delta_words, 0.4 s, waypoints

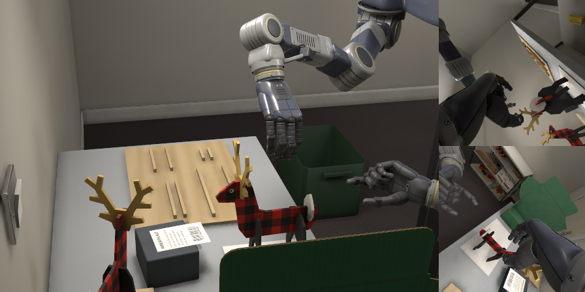R 132 561 1078, -9 100 -2, 42 2 -91, 35, tips 15 22 125, 21 71 125, 4 72 125, -13 72 121, -27 74 110. L 310 663 1081, -97 -1 -23, 23 3 -97, 43, tips 15 -7 124, 15 -86 125, 6 -43 74, -10 -40 66, -21 -39 59. Base. Camera 1662, 1 46 89, 100 -1 0

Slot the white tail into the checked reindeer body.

R left 2 up 8 away 3 tipaway 0t500500500i500499500m500500500r500500500l500500500 L right 0 open 1t499501500i500500500m500500500r500500500l500500500 B500500500
